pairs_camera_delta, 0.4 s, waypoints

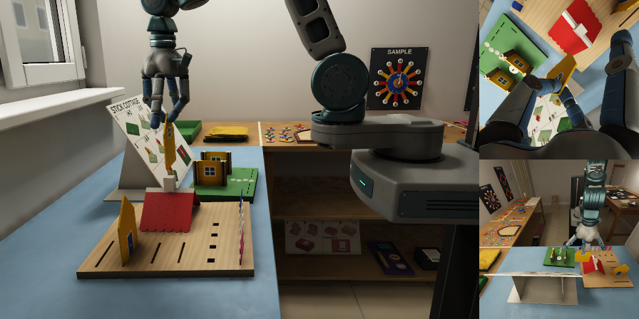R -177 -107 841, 0 96 29, -100 -2 6, 0, tips 0 -7 156, 105 0 153, 0 9 157, -107 0 151. Base. Camera 382, -1 -96 -29

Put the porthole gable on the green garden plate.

position x=+33 y=-29 z=+90 rotation rx=+0.1 ry=+1.9 rz=+0.4 thumb thumb_x=+0 thumb_y=+17 thumb_z=-11 index index_x=-3 index_y=+0 index_z=+1 middle middle_x=+0 middle_y=-28 middle_z=-20 ring ring_x=-1 ring_y=+0 ring_z=-1 | base forward=+0 left=+0 turn_left=+0.0
